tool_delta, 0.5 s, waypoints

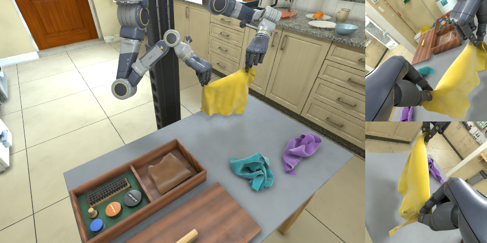R 88 465 809, 13 99 -5, 91 -14 -38, 0, tips 14 37 126, 17 51 125, 6 45 63, -10 43 56, -22 42 51. L 272 407 820, -12 97 -19, 50 23 84, 0, tips 10 -40 126, 17 -48 125, 7 -45 63, -10 -43 56, -22 -42 51. Base. Camera 654, -2 65 76, 100 3 0

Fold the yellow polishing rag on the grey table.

R454465528501495532500t503524491i503482492m500499501r500500500l501499501 L556510519504497490501t507476492i504519491m500500500r500500500l500500500 B500500500
